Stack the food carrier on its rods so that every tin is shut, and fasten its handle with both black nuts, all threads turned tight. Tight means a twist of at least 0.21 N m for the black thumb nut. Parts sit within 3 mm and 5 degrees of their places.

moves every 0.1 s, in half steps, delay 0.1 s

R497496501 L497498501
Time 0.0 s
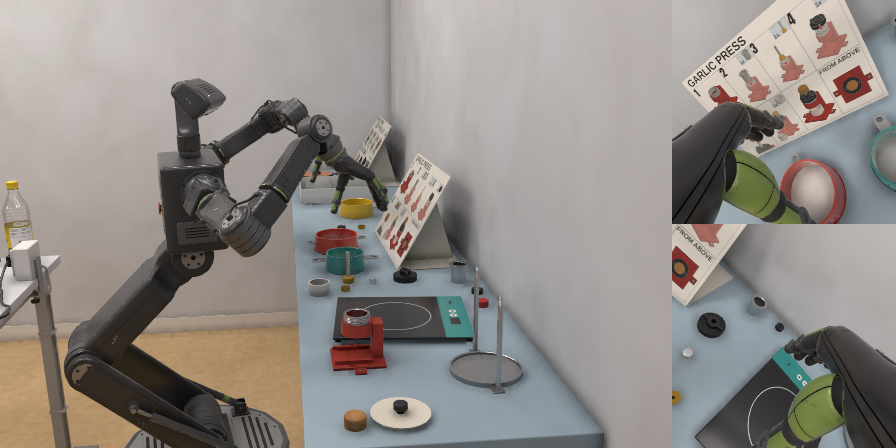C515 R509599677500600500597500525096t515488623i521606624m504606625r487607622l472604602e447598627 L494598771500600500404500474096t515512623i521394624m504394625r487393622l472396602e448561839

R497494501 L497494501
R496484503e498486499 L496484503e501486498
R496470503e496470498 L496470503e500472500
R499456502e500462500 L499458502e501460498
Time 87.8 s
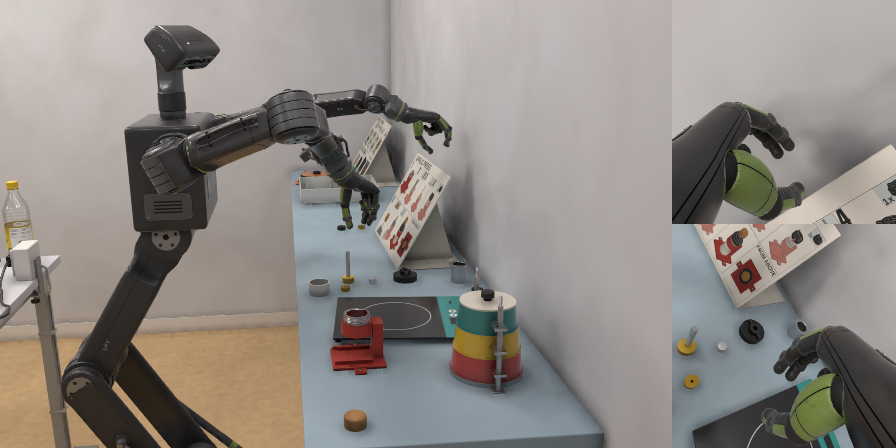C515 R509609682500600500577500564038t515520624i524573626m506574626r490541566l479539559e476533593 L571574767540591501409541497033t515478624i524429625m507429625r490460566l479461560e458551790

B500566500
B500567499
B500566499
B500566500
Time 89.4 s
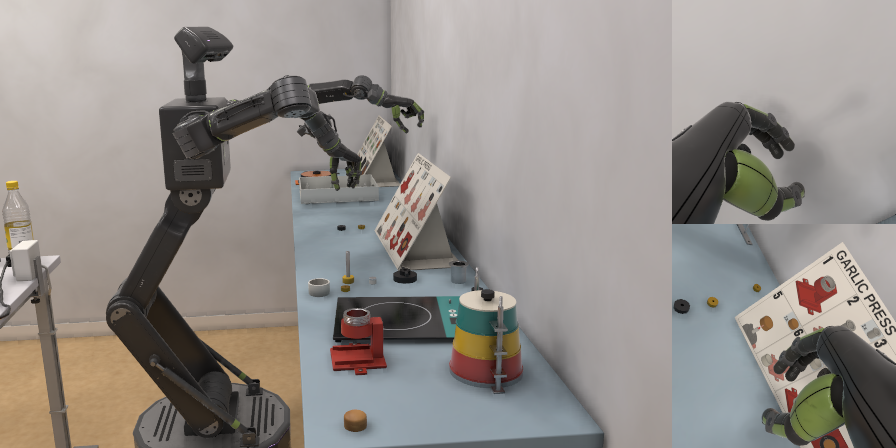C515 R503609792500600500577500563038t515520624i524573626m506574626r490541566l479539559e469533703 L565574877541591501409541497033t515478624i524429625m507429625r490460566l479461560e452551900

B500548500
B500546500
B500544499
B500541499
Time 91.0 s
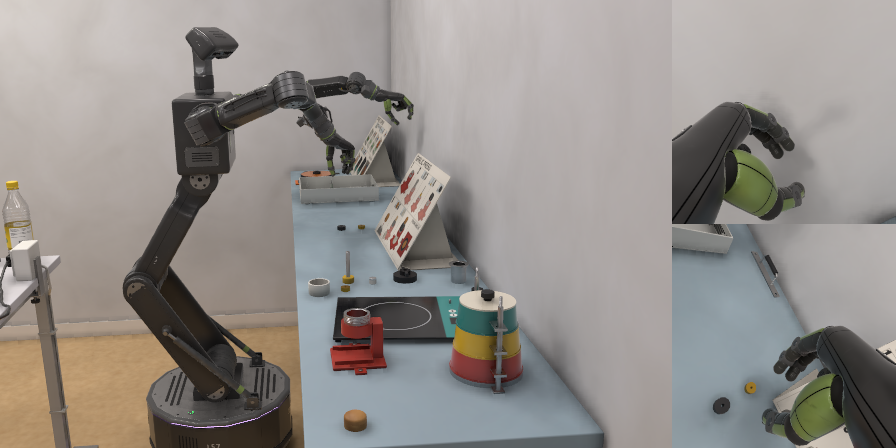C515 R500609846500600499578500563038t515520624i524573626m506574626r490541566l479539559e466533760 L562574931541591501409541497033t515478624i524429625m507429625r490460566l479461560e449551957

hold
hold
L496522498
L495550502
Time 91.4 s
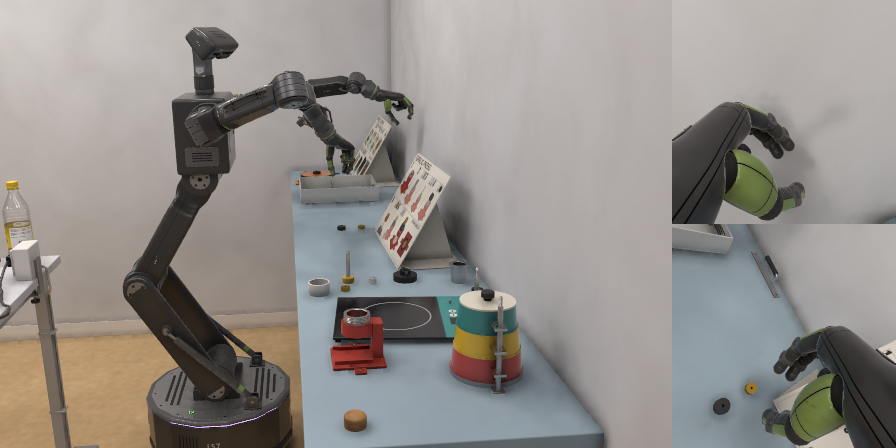C515 R500609845500600500578500563038t515520624i524573626m506574626r490541566l479539559e466533760 L562576930541591501409541497034t515478624i524429625m507429625r490460566l479461560e449552957

L496576504
L496588503
L495596502
L493596501
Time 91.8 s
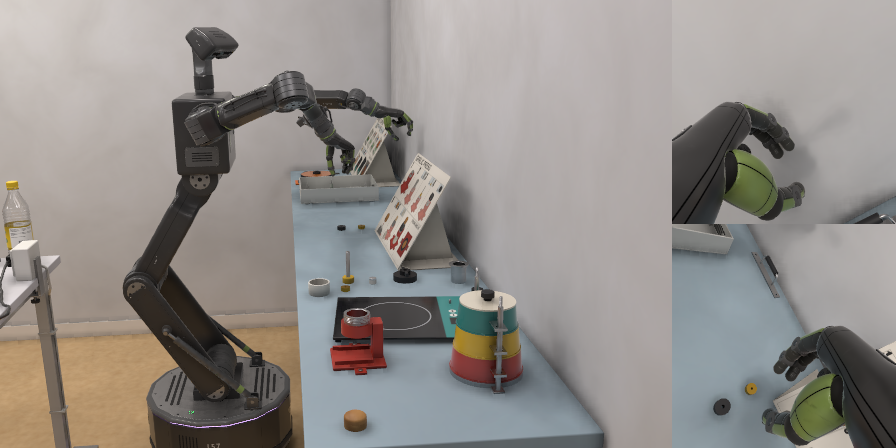C515 R500609846500600500578500563038t515520624i524573626m506574626r490541566l479539559e466533760 L562592931540591501409540497034t515478624i524429625m507429625r490460566l479461560e448558959

L494596499
L496596500
L495598502
L495594502503498499500
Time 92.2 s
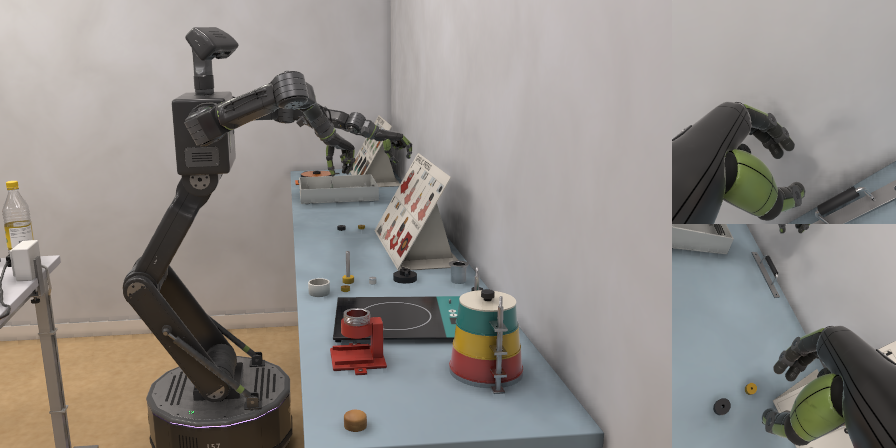C515 R500609846500600500578500563038t515520624i524573626m506574626r490541566l479539559e466533760 L561617932540591501409540497034t515478624i524429625m507429625r490460566l479461560e448571958

L496578500
L494560499
L496528500
L496508498
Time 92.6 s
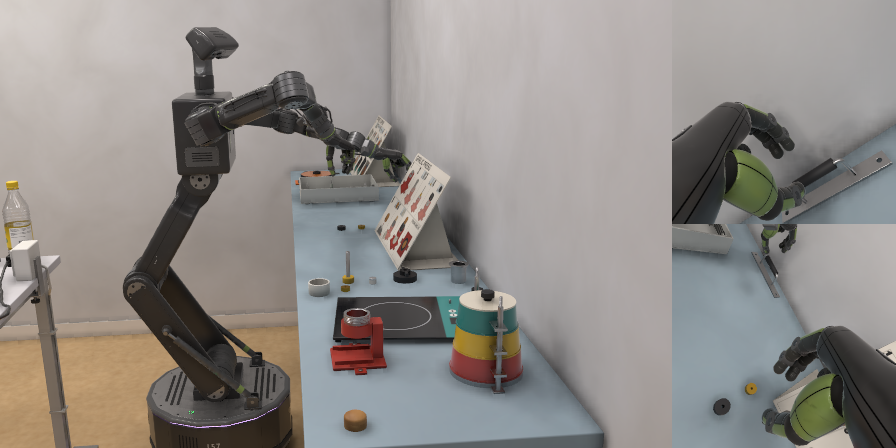C515 R500609846500600500578500563038t515520624i524573626m506574626r490541566l479539559e466533760 L561631933540591503409541497034t515478624i524429625m507429625r490460566l479461560e448578956

hold
hold
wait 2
L498494499
hold
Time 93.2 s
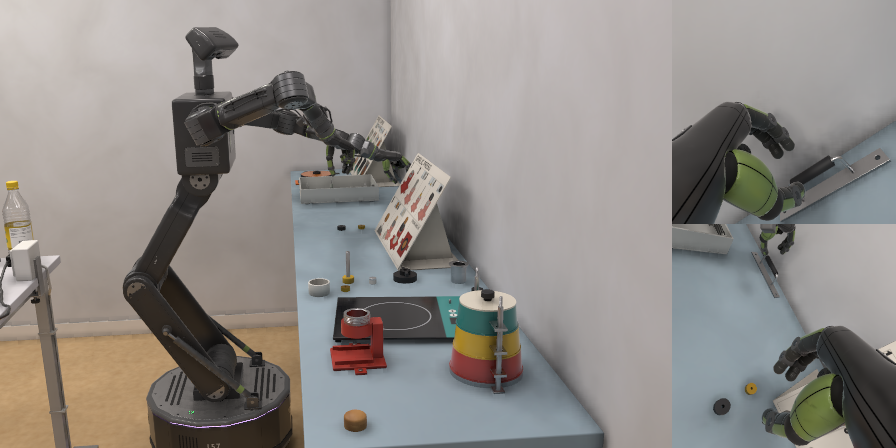C515 R500609846500600500578500563038t515520624i524573626m506574626r490541566l479539559e466533760 L561631933541591503409541497034t515478624i524429625m507429625r490460566l479461560e448579956

L498496499
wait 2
L513516500
L530538502498498499500
L533552501
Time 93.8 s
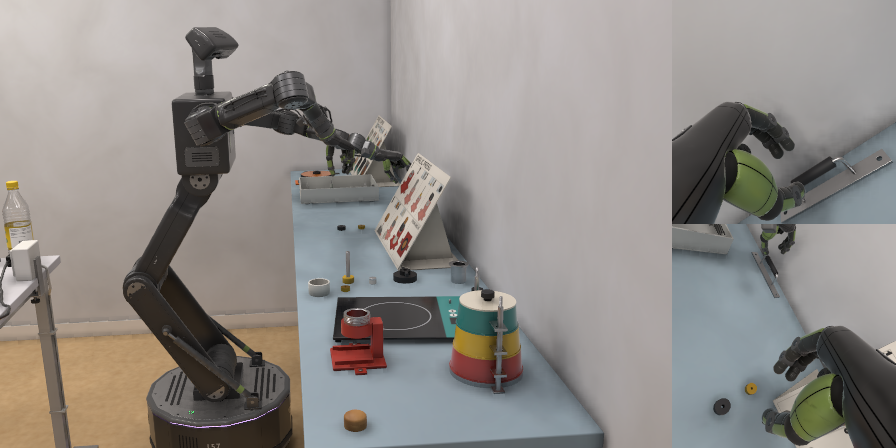C515 R500609846500600500578500563038t515520624i524573626m506574626r490541566l479539559e466533760 L563633933541591502409541496034t515478624i524429625m507429625r490460566l479461560e451581952

L527552500499500502500
L518546500
L509536500t500496500i500504500m500504500
L500522500
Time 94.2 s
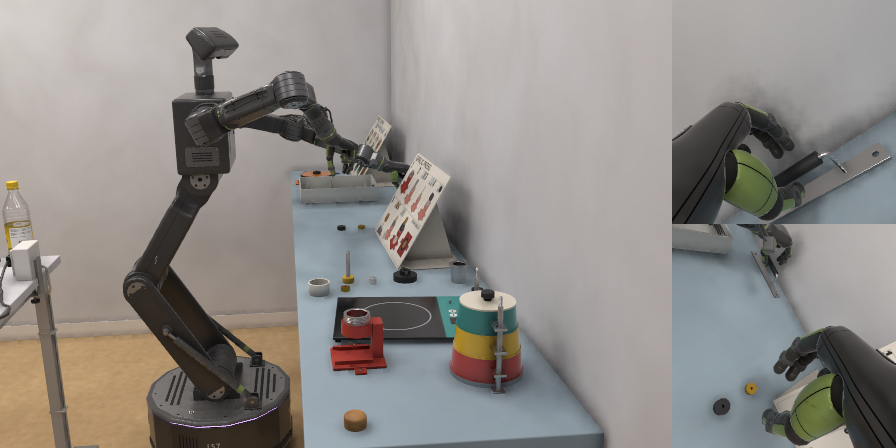C515 R500609846500600500578500563038t515520624i524573626m506574626r490541566l479539559e466533760 L569643933540592502408540496034t515478624i524429625m507429625r490460566l479461560e456584944

L496506498t500496500i500504500m500504500
L496498498t500497500i500504500m500503500
Li500501500m500501500r500500499l500500499
Lt500494498i500503499m500503499r500500498l500500498
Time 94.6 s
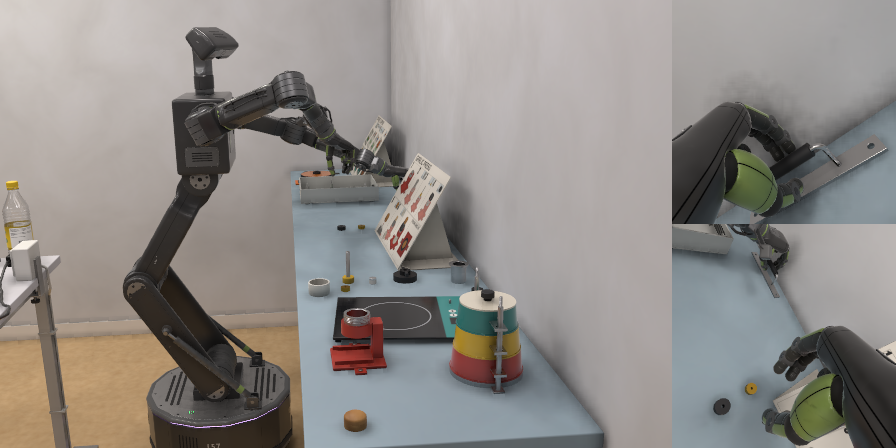C515 R500609846500600500578500563038t515520624i524573626m506574626r490541566l479539559e466533760 L570646934540591502409540496024t515473624i524434625m507434625r490460566l479461560e457586942

Lt500499500i500501500m500501500r500500499l501500500
Lt500496500i500502500m500502500r500500499l501500499
Lt500500501i500503501m500503501r500500501l500500501
Lt500498501i500504501m500504501
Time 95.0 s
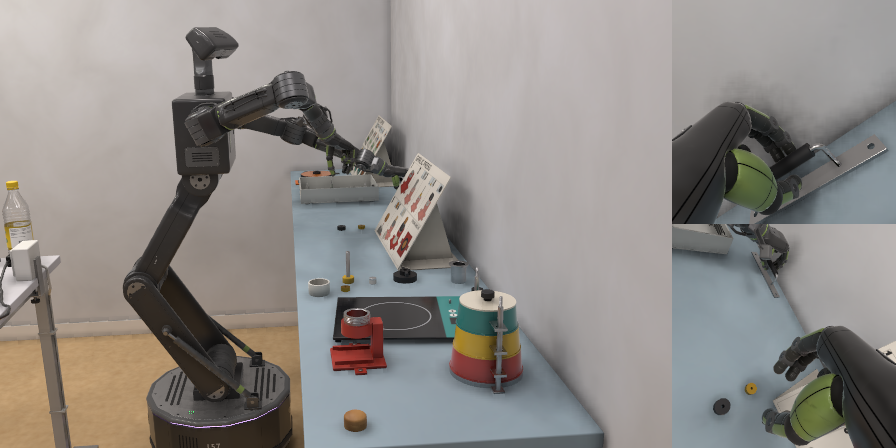C515 R500609846500600500578500563038t515520624i524573626m506574626r490541566l479539559e466533760 L570646934540591502409540496018t515469624i524436625m507436625r490460565l479461559e457586942

Lt500497500i500505500m500502500
Lt500496500i500507499m500499499
Lt500496500m500498500
Lt500501500i500501500m500501500
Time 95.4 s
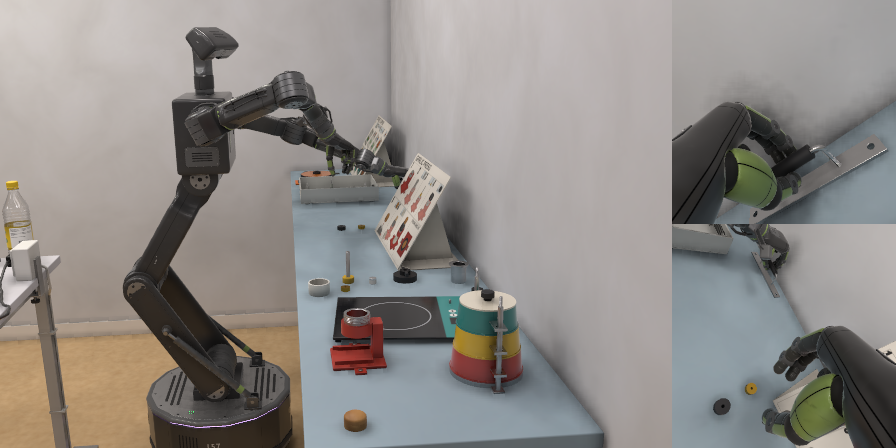C515 R500609846500600500578500563038t515520624i524573626m506574626r490541566l479539559e466533760 L570646934540591502409540496012t515467624i524441626m507438625r490460566l478461560e457586942

Lt500495498i499503499m500504499r500500499l501500499
Lt501490497i499505498m499506498r500500497l501500497
Lt501487496i499506498m499505498
Lr500500497l501500497
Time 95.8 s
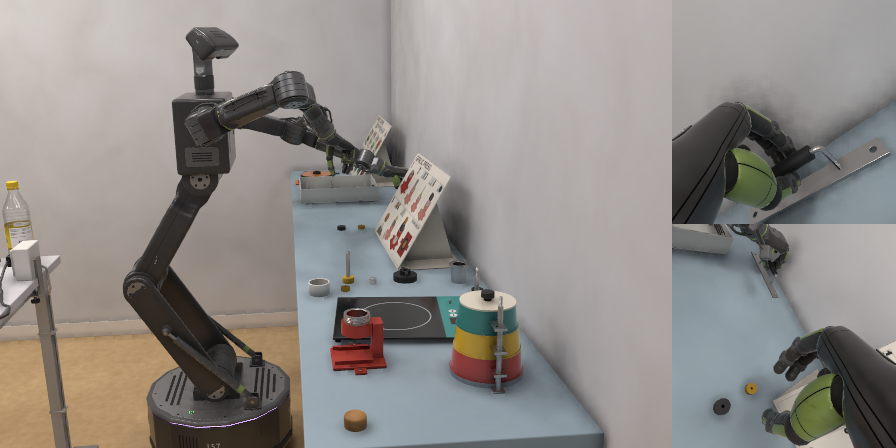C515 R500609846500600500578500563038t515520624i524573626m506574626r490541566l479539559e466533760 L570647934540592502409540496009t515466624i524442625m506440624r490460564l479461558e457586942

Li498506498m500505499r500500497l501500497
hold
Li499507498r500500497l500500498
Lm500504498l500500498
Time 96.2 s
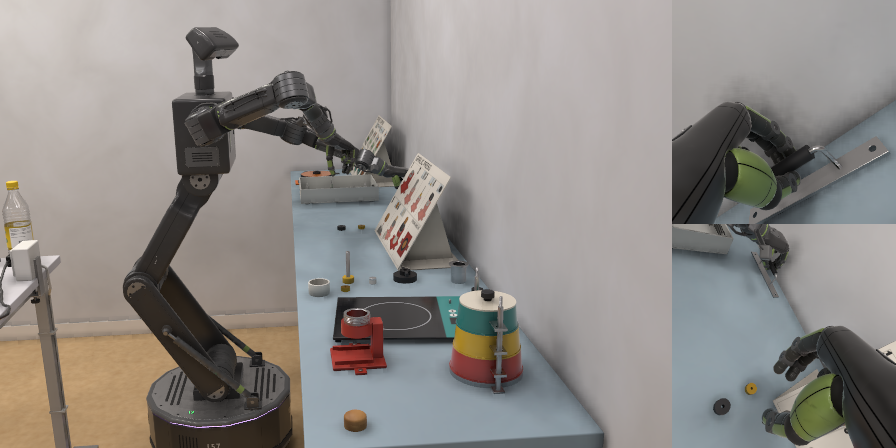C515 R500609846500600500578500563038t515520624i524573626m506574626r490541566l479539559e466533760 L570647934540591502409540496008t515465624i523442625m506441625r490460560l479461554e457586942

Lr500499497l500499498
hold
L495494497
Lr499499499l500499499
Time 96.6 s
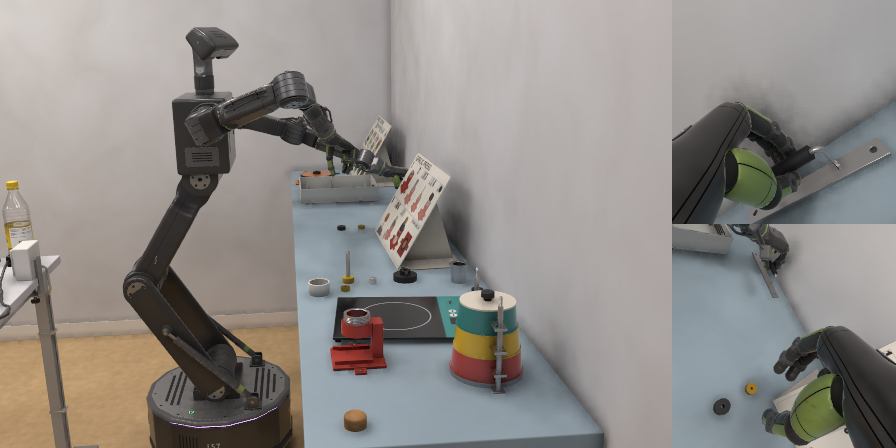C515 R500609846500600500578500563038t515520624i524573626m506574626r490541566l479539559e466533760 L570646934540591502409540496008t515465624i524443625m506441625r490459558l479460552e457586942

L495496497
hold
Lr500499499l500499499
R498512499 L495488497
R497536501 L496474498
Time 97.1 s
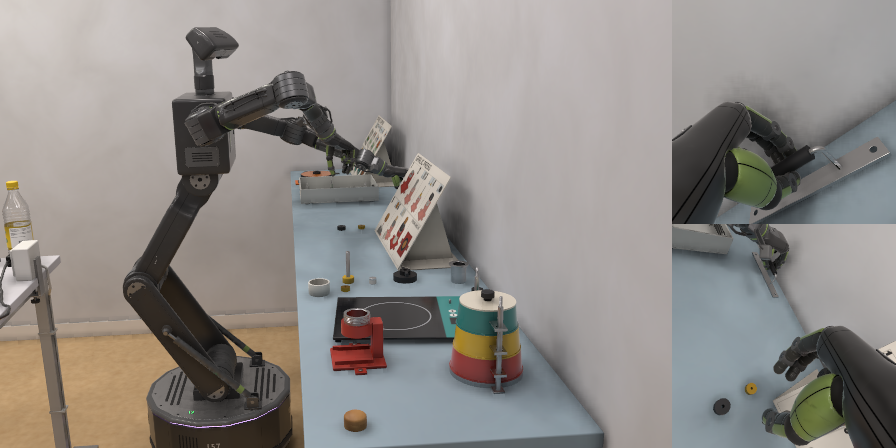C515 R500610846500600500578500563038t515520624i524573626m506574626r490541566l479539559e466534760 L569646933540592502409540496008t515465624i524443625m506441625r490458556l478458551e456586943

R496562503 L496460498
R496584503 L495450497
R496594503e523566512 L484440496499502502500
R496598503e521570520 L462426495500504504500
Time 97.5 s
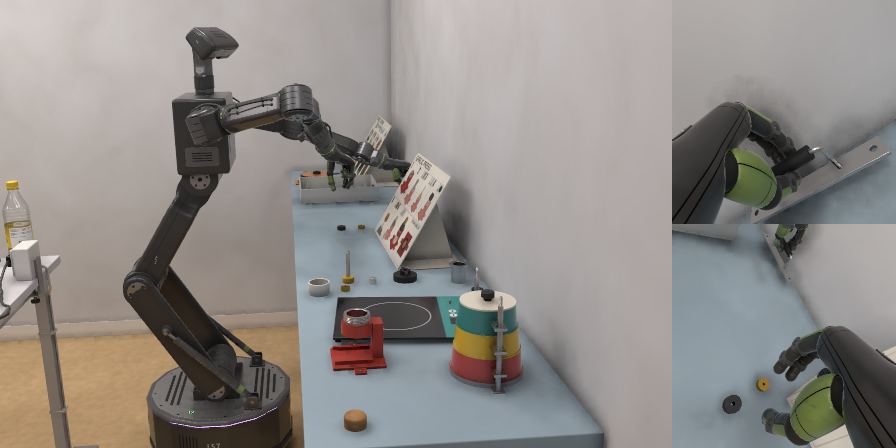C515 R500624847500600499578501563038t515520624i524573626m506574626r490541566l479539559e470542762 L569638934540592502409540496008t515465624i524443625m506441625r490458556l478458551e456582946

R496588503e516566513 L443422494502508510500
R496572503e510562507 L430422492500510513500
R497546501503500499500 L427422490500512513500
R496520498 L425424489499512515500
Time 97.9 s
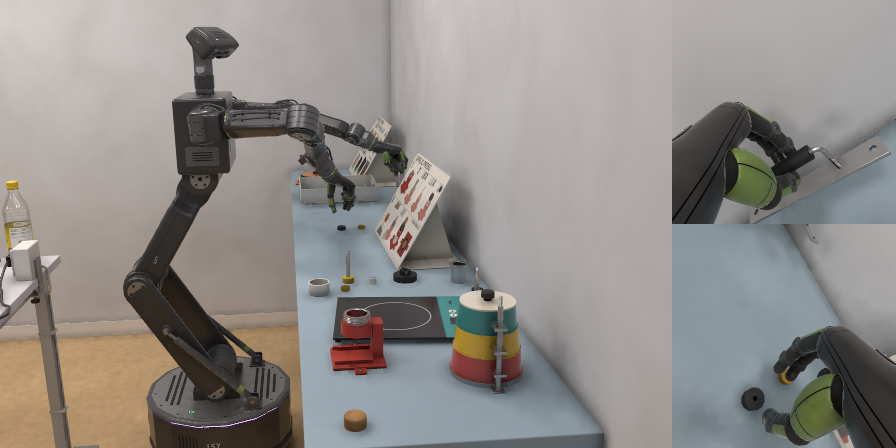C515 R499644848500600500577500563038t515520624i524573626m506574626r490541566l479539559e473559765 L554621932533595500405533502008t515465624i524443625m506441625r490458556l478458551e445567961

R499500497 L429422489500512513500
L429422489502512514500
L428424491502510514500e461454525
L428422491502510514500
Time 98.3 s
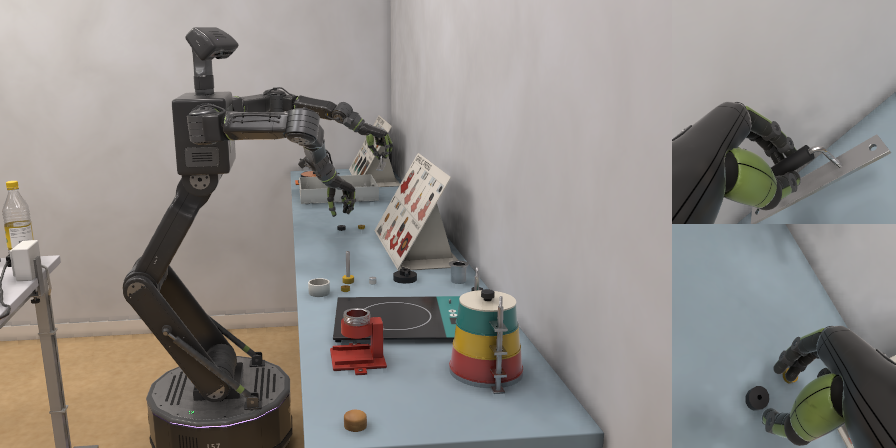C515 R500644848500600501578500563038t515520624i524573626m506574626r490541566l479539559e473559764 L541607931524597498403524510008t515465624i524443625m506441625r490458556l478458551e438560967

L428422491501512516500
L428422491501512516500
L428422491502512514500
L429422489503510513500
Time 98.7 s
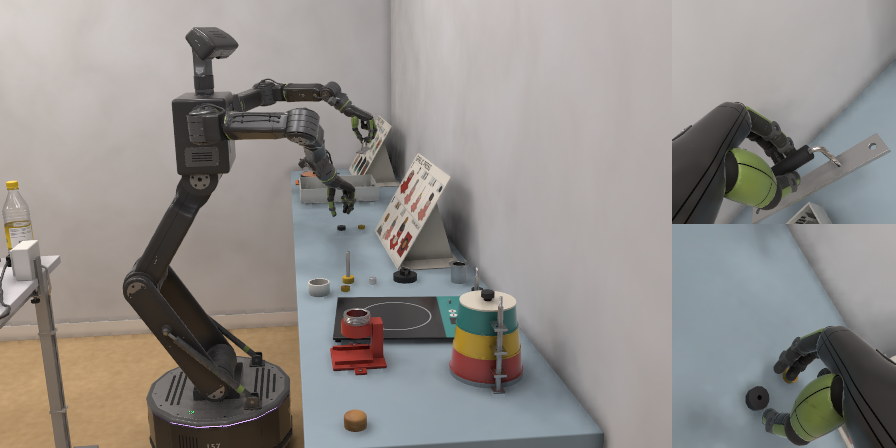C515 R500644848500600501577500563038t515520624i524573626m506574626r490541566l479539559e473559764 L525591930514599498403514518008t515465624i524443625m506441625r490458556l478458551e428552972

L429422489502510514500
L431424490502510514500
L436430490503510513500
L446442491504508511500
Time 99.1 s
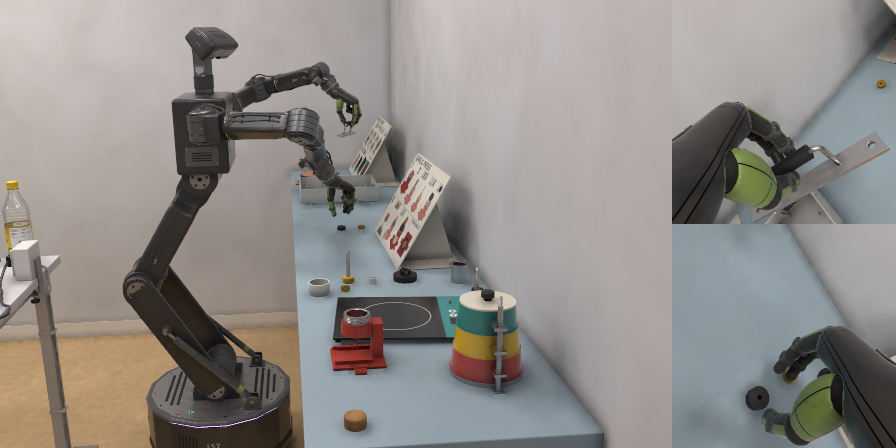C515 R500644848500600501578500563038t515520624i524573626m506574626r490541566l479539559e473559764 L509576928505600499403505525008t515465624i524443625m506441625r490458556l478458551e422548975

L465460494503506508500
L484480496
Lt502489497m500506498r500499499
hold
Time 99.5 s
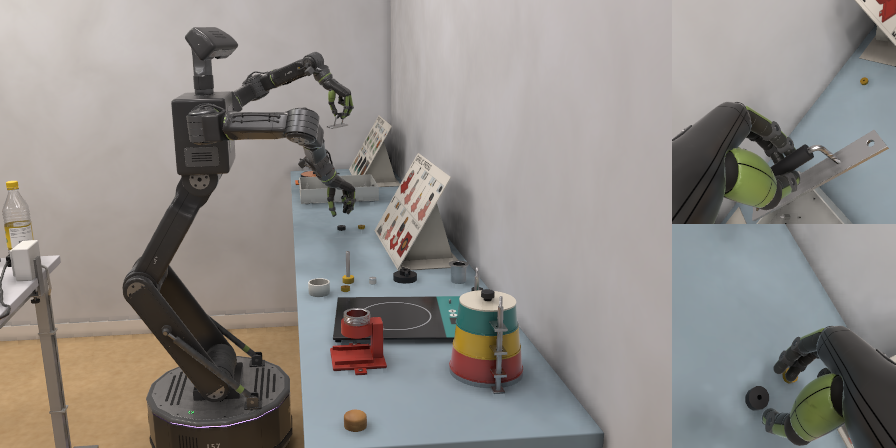C515 R500644848500600501578500563038t515520624i524573626m506574626r490541566l479539559e473559764 L503570927500600500404500529007t515465624i524443625m506441625r490458556l478458551e420546975

hold
hold
hold
L500496496
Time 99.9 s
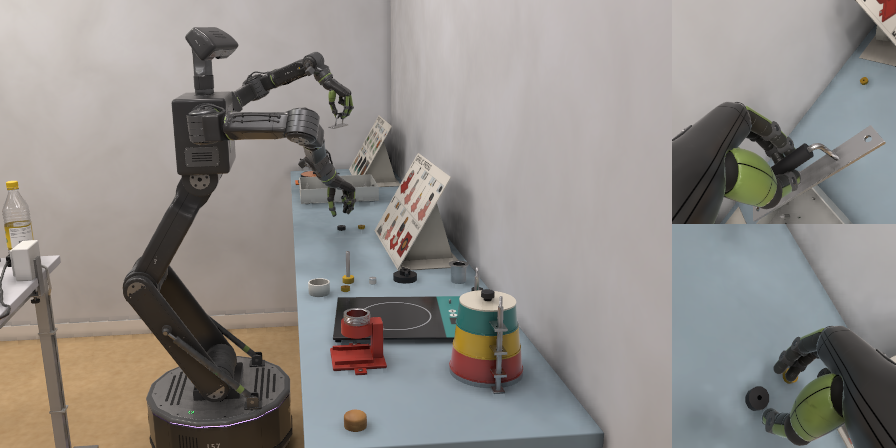C515 R500644848500600500577500563038t515520624i524573626m506574626r490541566l479539559e473559764 L503570927500600500404500529007t516464624i524443625m507442625r490457556l478458551e420546975

hold
hold
hold
R498516499
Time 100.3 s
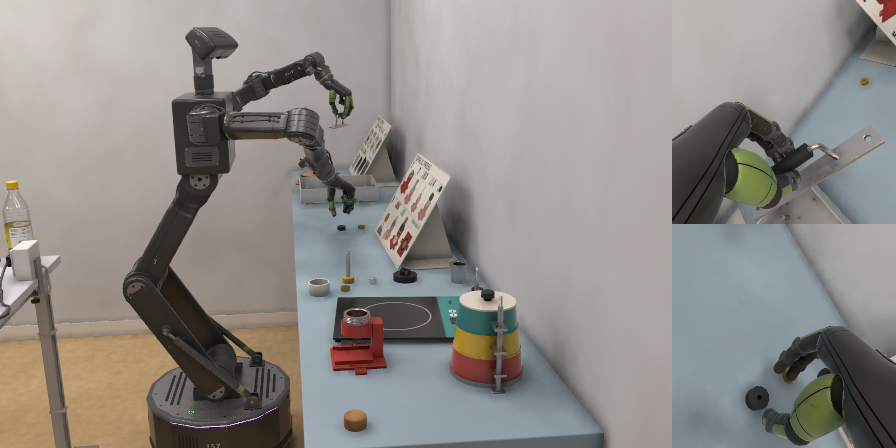C515 R500644848500600500578500563038t515520624i524573626m506574626r490541566l479539559e473559764 L503570927500600500404500529006t516464624i524443625m507442625r490457556l478458551e420546975

R498532499
R498540499498500499500e504526513
R499540497e504522511
R499536497
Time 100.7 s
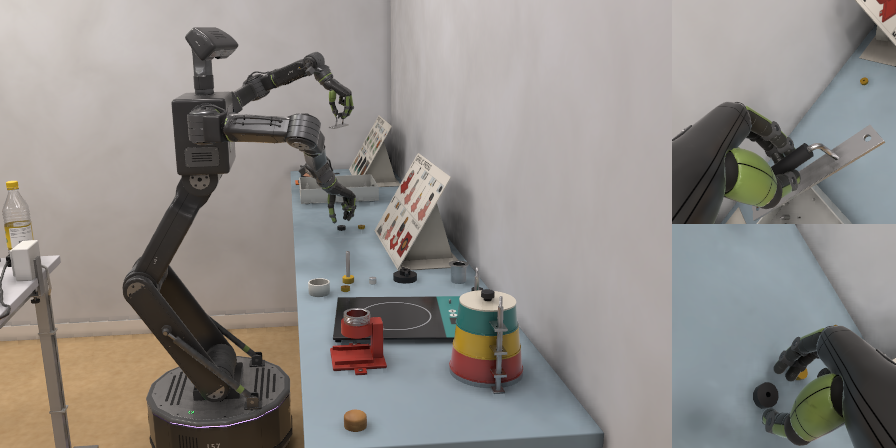C515 R500652848500600499577500563038t515520624i524573626m506574626r490541566l479539559e474565766 L503570927500600500404500529006t516464624i524443625m507442625r490457556l478458551e420546975

R496526498t500505500i500493500m500494500
R496514498t500511500i500488500m500488500
R498506499t500511500i500493500m501489500
Rt500504500i500494499
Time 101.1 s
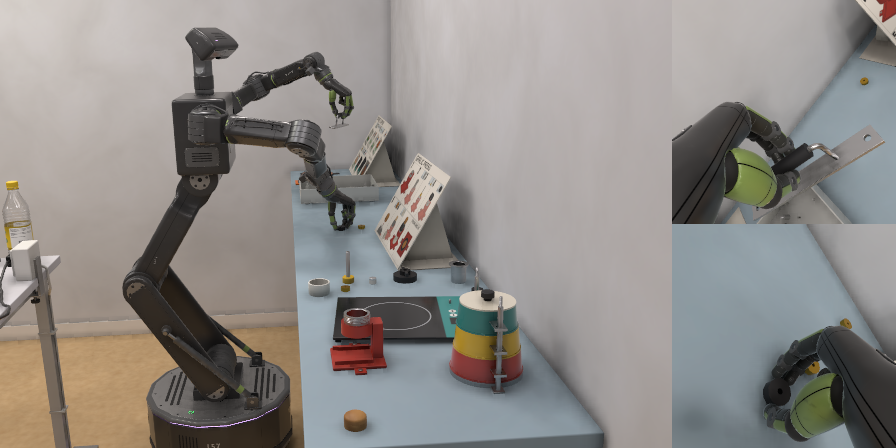C515 R500656848500600500577500563024t515526625i524565626m506566626r490541566l479539559e474568767 L503570927500600500404500529006t516464624i524443625m507442625r490457556l478458551e420546975

Rt500507498i499495498m500497498r500500499
Rt502521493i498488496m499490495r500500497l500500498
Rt504533486i497484494m499485492l501500497
Rt504534486i497483494m499484493r500500497
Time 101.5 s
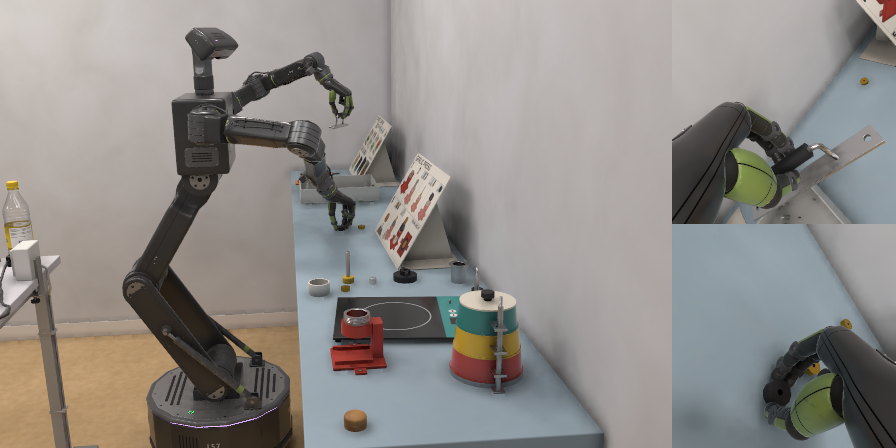C515 R500657848500600500577500563021t515527624i524563625m506564625r491541564l479539558e474568767 L503570927500600500404500529006t516464624i524443625m507442625r490457556l478458551e420546975

Rt504534485i497481493m499483492r499500497l501501498
R499496497t504534486l500500498 L499496493
R499484497t504532487i497482494r500500497l500500498 L511498474501498498500e515486492
R499468497t503530488i497483494m500485493l500500498 L524498452499496497500
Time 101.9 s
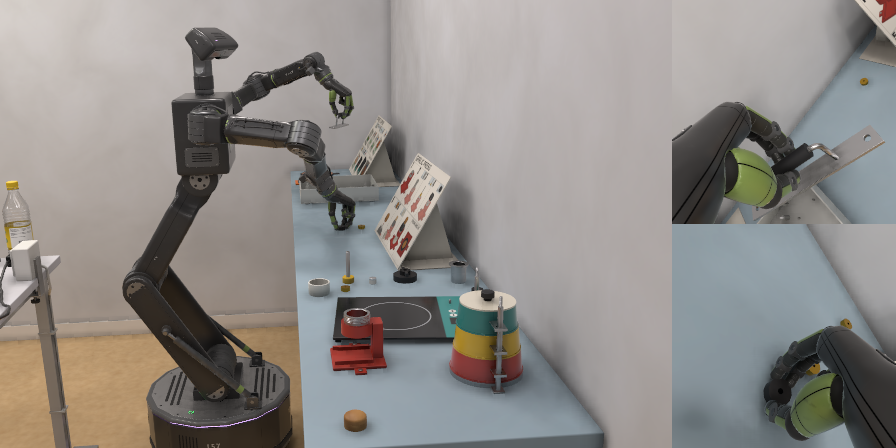C515 R500656848500600500577500563020t515528624i525563625m505564625r490540561l479540555e474568767 L504570926500600500404500529006t516464624i524443625m507442625r490457556l478458551e421546975

R500452496t503528489i497484494m500486494r500501497l500501498 L538498429500494496500
R500442491t503526491i497485495m501487495l500501498 L546500416503490495500t500489496
R503432468500502500500t503525491i497486495r500501498l500501498e488442470 L550500409501490494500
R507424441500506500500t502524492m500488495r500501498l500501498e477432453 L551500407501490494500
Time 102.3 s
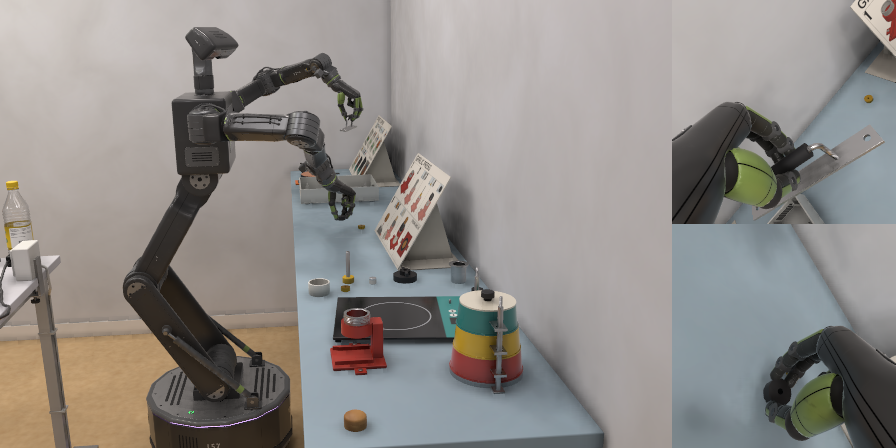C515 R500644845501600500578500563021t515528624i525563626m506564625r490541558l478541552e473558762 L515571909503600501403503522006t515463623i524443625m507442625r490457556l478458551e435540966

R509420428500508500500t502523492i497487496 L548500408501490494500
R509420424500508500500m499488495r499501499 L547500410501490494500e565476432
R510420422499508502500t503522493r499501499 L550500409501490494500t501495499i499505498m499504498
R512422423499508502500e446456437 L552498410501490494500
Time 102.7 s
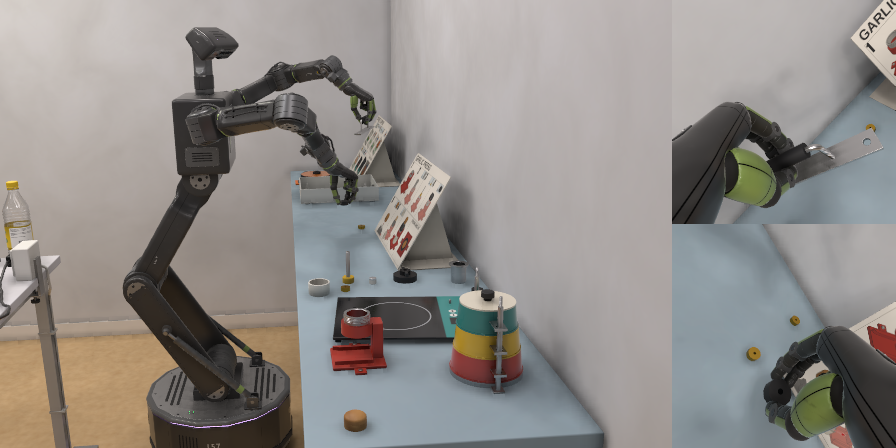C515 R502629831501600500581499558021t515528624i524564626m506564625r490542556l478541551e466548752 L525571892506600502401506515000t515459622i524445625m506445624r490457556l478458551e446536955

R511422425500508500500e441472435 L551502411501490494500
R512420423500510500500e438474440 L549502411501490494500t501494498i499504499
R511422425499510502500 L549502411501492494500
R510422427499508502500 L549500411501492494500
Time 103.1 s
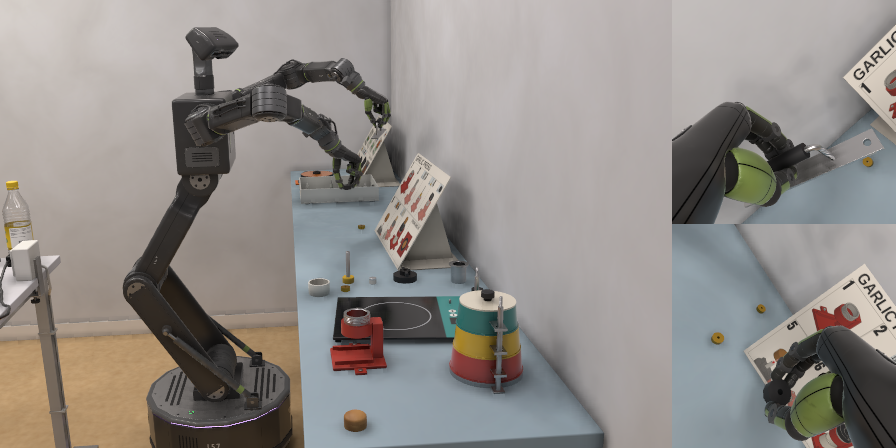C515 R505612814500600500585500553021t515527624i524563626m506564625r489543556l478542551e453540738 L536572872510599504401509508000t515459622i523447624m506446623r490457556l478458551e459533936

R510422427498508499500t502524492 L550502413503490495500i499504499
R512420426498508499500 L549502415503490495500
R512420426500510500500 L549502415503490495500
R510420427500510500500 L549500419504490493500
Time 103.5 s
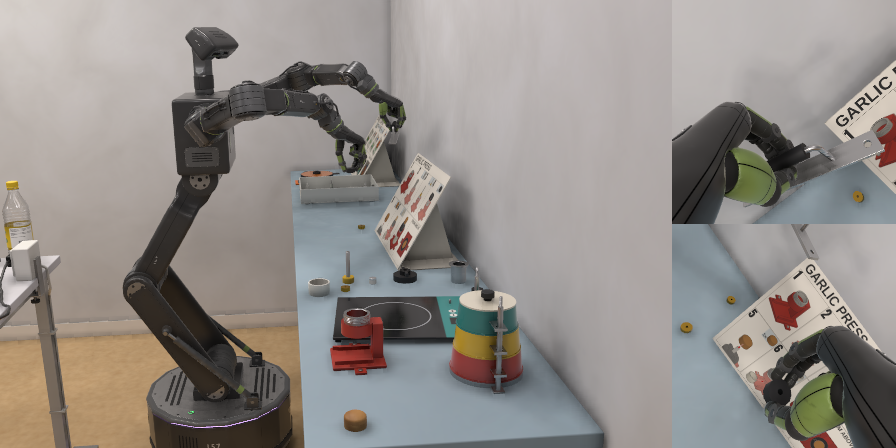C515 R508595798500600500588500547021t515527624i524563626m506564625r489543556l478542551e440538728 L548573852513599506401512501000t515459622i523447625m506446623r490457556l478458551e467534912

R509420428497508501500e466494483 L540500433501492494500e506538380
R510422431497508501500e472492488 L529500450500494496500
R508434444500508500500e479496492 L515502479
R505450458500506500500
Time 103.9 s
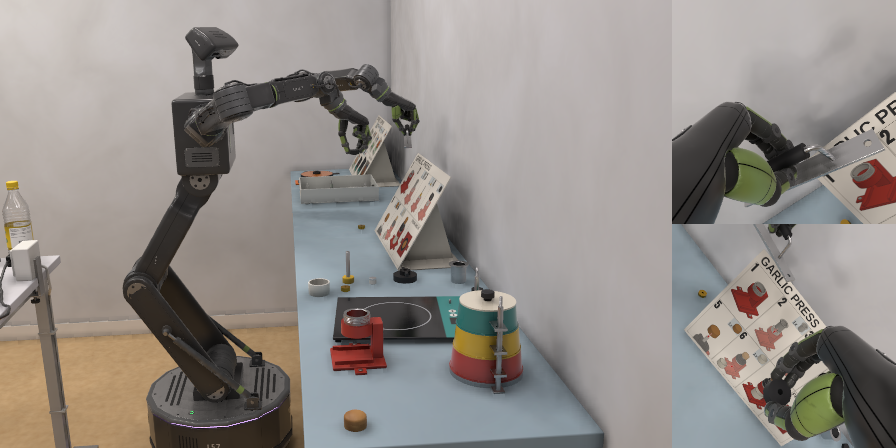C515 R511579782500600500591500541021t515527624i524563626m506564625r489543556l478542551e431537723 L557574837515599508401515496000t515459622i523447625m506446623r490457556l478458551e468541886

R502470479
hold
R497496501 L496496503501498498500
R497498501
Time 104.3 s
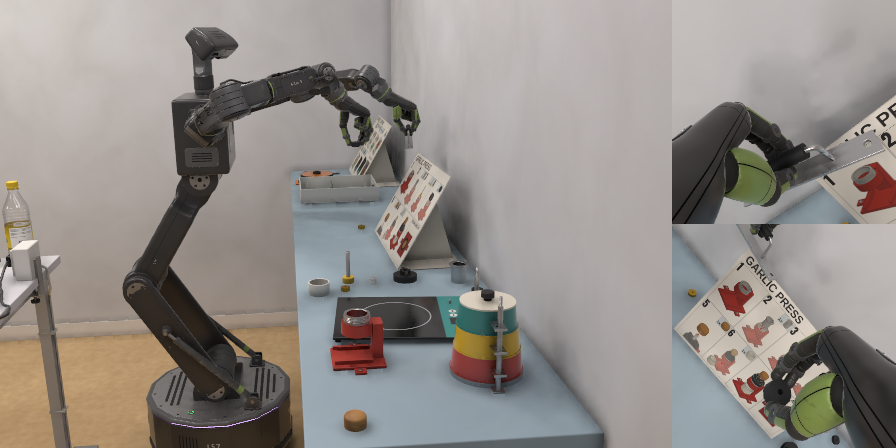C515 R511574777500600500592500540021t515527624i524563626m506564625r489543556l478542551e429537723 L557574838516598508401516496000t515459622i523447625m506446623r490457556l478458551e468541884

Li499505498
hold
hold
R497498505 L495496506t500494498
